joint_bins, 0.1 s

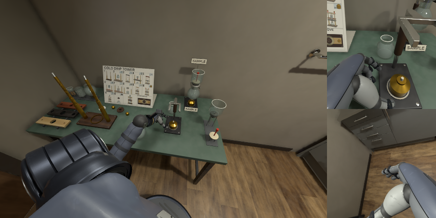R joints -21 61 72 121 81 -95 96, 386 -499 397, 63 59 -50, 42 -81 -42, 96, tips 15 -12 123, 21 106 124, 4 106 125, -13 107 122, -28 104 102. L joints -13 18 14 123 22 -60 55, 481 321 67, 44 -47 -77, -73 -68 0, 49, tips 15 -4 125, 15 -90 125, 6 -44 74, -10 -40 65, -21 -39 59. Torso joints 614. Head 38 44. Camera 114 51 628, 56 44 -70, 62 -79 0

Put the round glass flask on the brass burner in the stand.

128 128 128 128 128 128 128 255 128 128 128 128 128 128 128 128 128 128 128 128 128 128 128 126 130 132 130 132 127 127 129 128 128 128 128 128 128 128 128 128 128 128 128 128 128 128 128 128 128
